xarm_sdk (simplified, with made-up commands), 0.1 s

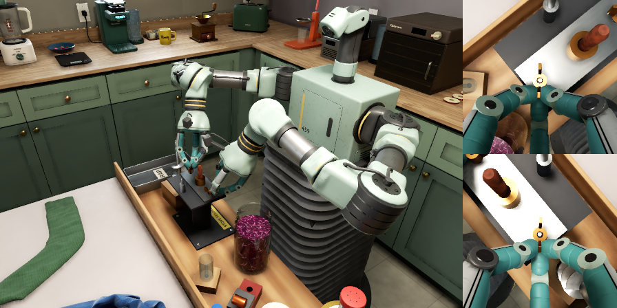R 492 -94 175, 30 37 -88, 39 -89 -24, 0, tips 0 -9 146, 7 4 146, -4 2 145. L 489 47 176, 36 -30 -88, -20 -95 24, 0, tips 0 7 147, 7 -5 147, -4 -3 145. Base. Camera 841 647 725, -46 -71 -54, -84 54 1
right.set_servo_cartesian([492.4, -93.9, 175.3, -164.8, -24.0, 17.4])
right.set_gripper_position(0)
right.move_thumb(0.0, -8.9, 145.7)
right.move_index(6.8, 4.3, 146.1)
right.move_middle(-4.0, 2.2, 145.0)
left.set_servo_cartesian([489.1, 47.4, 176.0, 165.0, -23.8, -5.7])
left.set_gripper_position(0)
left.move_thumb(0.0, 7.3, 146.9)
left.move_index(6.8, -5.3, 147.4)
left.move_middle(-4.0, -2.8, 145.1)
base.move(0.0, 0.0, 0.0)

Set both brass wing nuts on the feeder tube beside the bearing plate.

right.set_servo_cartesian([493.0, -95.4, 184.5, -164.7, -23.9, 21.5])
right.move_thumb(0.0, -3.2, 142.9)
right.move_index(-0.6, -1.8, 141.8)
right.move_middle(0.7, -0.5, 142.3)
left.set_servo_cartesian([489.0, 46.2, 184.4, 164.8, -24.2, -1.7])
left.move_thumb(0.0, -0.2, 143.3)
left.move_index(-2.4, 2.1, 141.6)
left.move_middle(0.3, -0.2, 142.5)
base.move(0.1, 0.1, 0.0)
